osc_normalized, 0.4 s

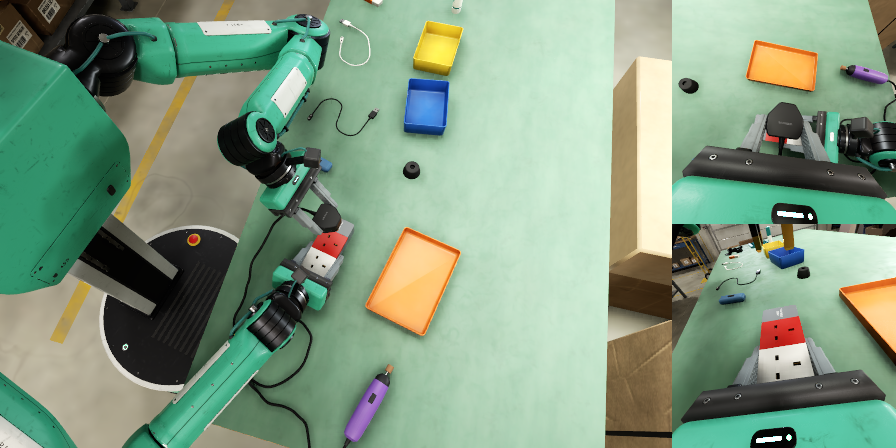R 507 180 17, 4 91 -41, 100 -5 0, 60. L 505 205 160, 58 -3 -81, -5 -100 1, 49. Camera 720 -88 905, -23 35 -91, 90 43 -6

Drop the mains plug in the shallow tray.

[0.005, -0.003, 0.009, -0.011, 0.004, 0.000, -0.45, 0.000, 0.000, 0.000, 0.000, 0.000, 0.000, 0.40]
